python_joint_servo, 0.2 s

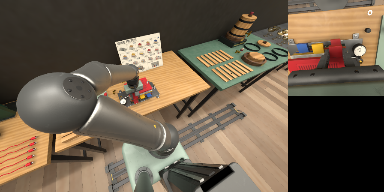R joints -77 36 -87 136 -133 -52 137, 368 24 112, 0 0 -100, 0 100 0, 33. Torso joints 497. Base. Camera -3 121 676, 51 -23 -83, -41 -91 0
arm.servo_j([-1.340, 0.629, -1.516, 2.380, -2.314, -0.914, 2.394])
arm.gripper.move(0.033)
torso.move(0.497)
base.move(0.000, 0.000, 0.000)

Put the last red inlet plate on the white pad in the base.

arm.servo_j([-1.309, 0.627, -1.467, 2.391, -2.290, -0.875, 2.381])
arm.gripper.move(0.021)
